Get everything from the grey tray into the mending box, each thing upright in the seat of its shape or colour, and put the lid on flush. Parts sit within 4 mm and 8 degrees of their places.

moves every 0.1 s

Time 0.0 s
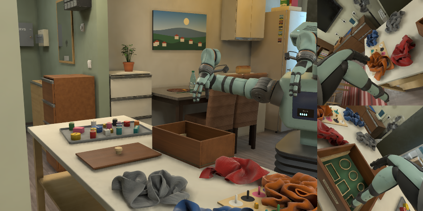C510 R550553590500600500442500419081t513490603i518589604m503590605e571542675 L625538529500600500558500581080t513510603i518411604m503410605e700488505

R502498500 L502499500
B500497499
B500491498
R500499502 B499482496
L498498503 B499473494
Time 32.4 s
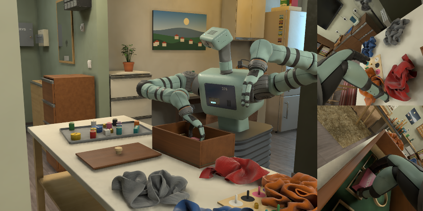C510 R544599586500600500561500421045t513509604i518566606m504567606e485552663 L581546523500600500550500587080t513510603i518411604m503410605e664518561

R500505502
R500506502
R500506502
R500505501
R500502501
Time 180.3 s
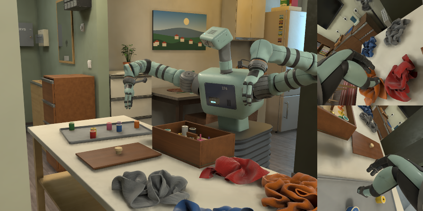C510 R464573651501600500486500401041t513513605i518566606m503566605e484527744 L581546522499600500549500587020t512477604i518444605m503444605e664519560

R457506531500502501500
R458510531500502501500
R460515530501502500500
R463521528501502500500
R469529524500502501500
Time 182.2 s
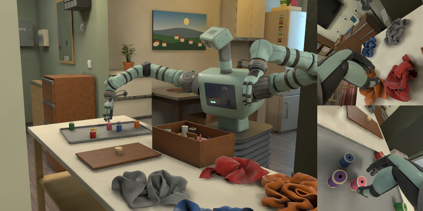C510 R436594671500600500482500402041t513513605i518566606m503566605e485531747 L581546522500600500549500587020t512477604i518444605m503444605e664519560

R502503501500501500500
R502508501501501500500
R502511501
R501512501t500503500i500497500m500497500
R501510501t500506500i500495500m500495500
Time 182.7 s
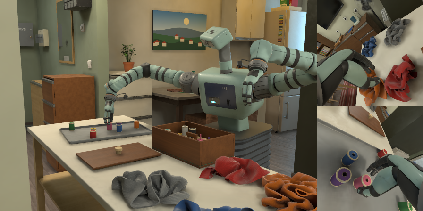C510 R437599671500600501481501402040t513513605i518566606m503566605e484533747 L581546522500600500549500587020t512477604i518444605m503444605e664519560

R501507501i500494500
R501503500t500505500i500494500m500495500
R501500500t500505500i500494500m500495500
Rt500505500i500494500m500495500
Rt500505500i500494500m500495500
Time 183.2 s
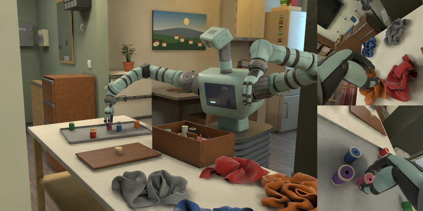C510 R437601671500600501481501402024t513520605i518557606m503558605e484534746 L581546522500600500549500587020t512477604i518444605m503444605e664519560

Rt500500499i500498500m500498500
Rt500506498i499496498
R501497501t500512497i499494498m500498499
R501489500t501516496i499491497m500497498
R503478499m500496498
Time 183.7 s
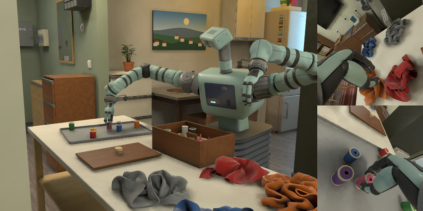C510 R437600671500600501481501402021t513522604i518555605m503557605e484533747 L581546522500600500549500587020t512477604i518444605m503444605e664519560

R507465496m500495498
R512456492500499500500t501513497
R520455486500498500500
R528457480500498500500
R534464476500498500500
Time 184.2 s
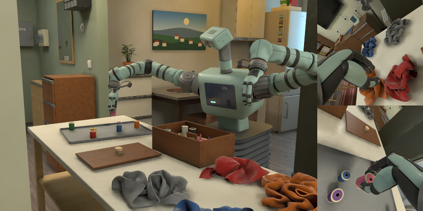C510 R445578664500600501483501401021t513523604i518555605m503557605e487527748 L581546522500600500549500587020t512477604i518444605m503444605e664519560

R538470473500497500500
R540476470499497499500e493499488
R542480469499497499500e491499484
R543484468500497500500
R544488468500497500500
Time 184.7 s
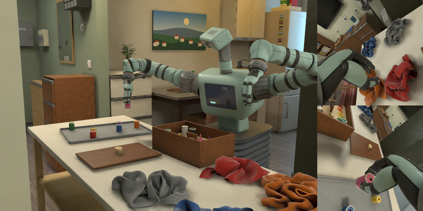C510 R467566647499600501488501401021t513523604i518555605m503557605e483526742 L581546522500600500549500587020t512477604i518444605m503444605e663520560

R545491468499497499500
R545494468499497499500
R545495467500497499500
R545497467500497500500
R545498468499497500500
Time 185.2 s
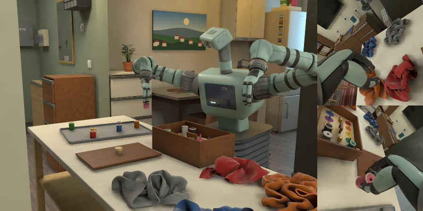C510 R491564628500600501493501400021t513523604i518555605m503557605e475527722 L581546522500600500549500587020t512477604i518444605m503444605e664520560

R545499468499497499500e494498453
R545500468499496499500e498497450
R545501468499496500500
R544502468499497500500
R544503468499497499500
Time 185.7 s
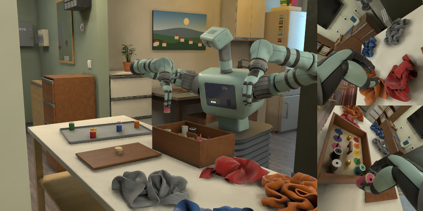C510 R516565609500600501500501400021t513523604i518555605m503557605e475526694 L581546522500600500549500587020t512477604i518444605m503444605e664519560

R544505468499497499500
R543507468499497500500
R543510469499497500500
R542513470499497500500
R538519473
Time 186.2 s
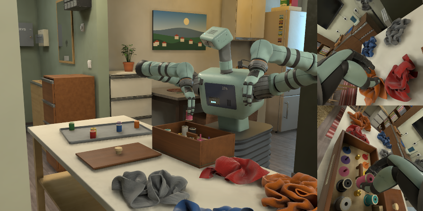C510 R540570591499600501505501400021t513523604i518555605m503557605e485526666 L581546522500600500549500587020t512477604i518444605m503444605e664519561

R531525477499498499500t500513496
R519524486
R508520495
R502511500
hold
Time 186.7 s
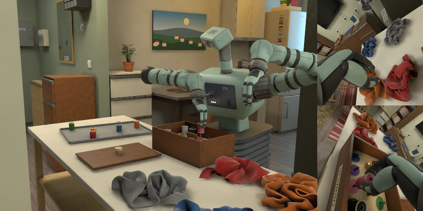C510 R550581583500600500507500400021t513523604i518555605m503557605e492533656 L581546522500600500549500587020t512477604i518444605m503444605e664519560

hold
hold
hold
hold
R499498502
R498499502
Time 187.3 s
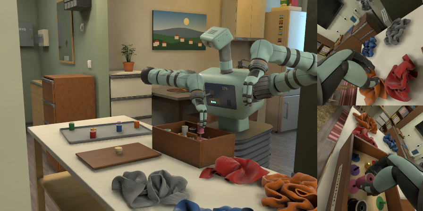C510 R549582583500600500507500400021t513523604i518555605m503557605e491534656 L581546522499600500549500587020t512477604i518444605m503444605e664519560

R499499502
hold
hold
R501500502
R502501503
R501503503
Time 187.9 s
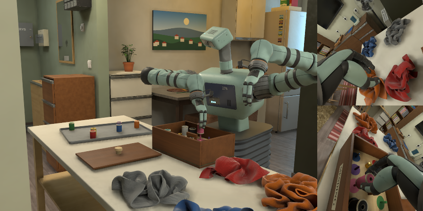C510 R549582584500600500507500400021t513523604i518555605m503557605e491534656 L581546522499600500549500587020t512477604i518444605m503444605e664519560

R500505502
R500507501
R500508501
R500508502
R501508502
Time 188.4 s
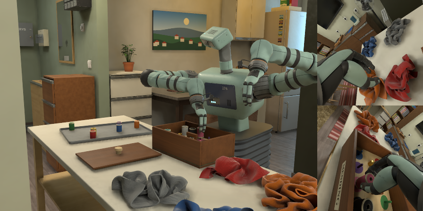C510 R549587584500600500507500400021t513523604i518555605m503557605e491537656 L581546522499600500549500587020t512477604i518444605m503444605e664519560

R501506502
R500504501
hold
hold
hold
Rt500506499i500495499m501497499
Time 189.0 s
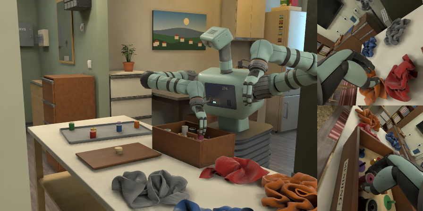C510 R550589584500600500507500400021t513523604i518555605m503557605e491539656 L581546522499600500549500587020t512477604i518444605m503444605e664519560

Rt499500500i500499500m500499500
Rt500499500i500501500m500501500
Rt500499500i500502500m500502500
Rt500499500i500503500m500503500
Rt500498500i500503500m500503500
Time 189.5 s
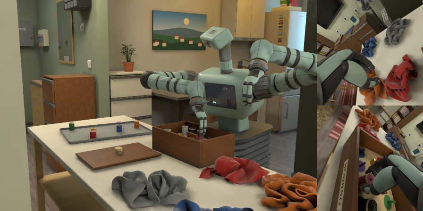C510 R549589584500600500507500400026t512520605i518558605m503560605e491539656 L581546522499600500549500587020t512477604i518444605m503444605e664519560

Rt500494500i500507500m500506500
Rm500504500
hold
hold
hold
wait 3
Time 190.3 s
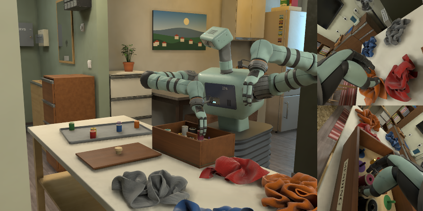C510 R549589584500600500507500400037t512514605i518564606m503564605e491539656 L581546522499600500549500587020t512477604i518444605m503444605e664519560

R500490502
R498480503
R490472510500502501500
R480468520500505501500t501498500i500502500m501502500
R470474529500507500500
